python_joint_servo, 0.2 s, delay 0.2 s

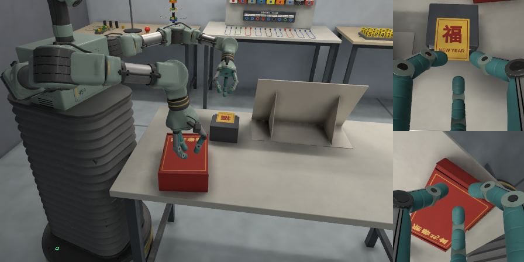R joints 115 26 -118 88 -94 79 9, 579 -124 959, 16 6 -99, -90 -40 -17, 30, tips 0 -23 147, 20 11 146, -20 11 146. L joints 101 71 -109 76 -63 83 -164, 516 402 940, 20 -70 -69, -74 -57 36, 34, tips 0 25 147, 21 -12 147, -21 -12 146. Torso joints 295. Base. Camera 901 -811 1469, -34 79 -50, 92 40 1
right.servo_j([2.007, 0.450, -2.053, 1.540, -1.647, 1.383, 0.161])
right.gripper.move(0.030)
right.move_thumb(0.000, -0.023, 0.147)
right.move_index(0.020, 0.011, 0.146)
right.move_middle(-0.020, 0.011, 0.146)
left.servo_j([1.767, 1.237, -1.894, 1.334, -1.094, 1.451, -2.869])
left.gripper.move(0.034)
left.move_thumb(0.000, 0.025, 0.147)
left.move_index(0.021, -0.012, 0.147)
left.move_middle(-0.021, -0.012, 0.146)
torso.move(0.295)
base.move(0.000, 0.000, 0.000)

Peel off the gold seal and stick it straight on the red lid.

right.servo_j([2.010, 0.461, -2.054, 1.551, -1.649, 1.380, 0.162])
right.gripper.move(0.031)
right.move_thumb(0.000, -0.024, 0.146)
right.move_index(0.020, 0.012, 0.147)
right.move_middle(-0.020, 0.012, 0.146)
left.servo_j([1.775, 1.243, -1.893, 1.354, -1.100, 1.442, -2.851])
left.move_thumb(0.000, 0.025, 0.146)
left.move_index(0.022, -0.012, 0.147)
left.move_middle(-0.021, -0.013, 0.146)
base.move(0.004, 0.020, -0.039)
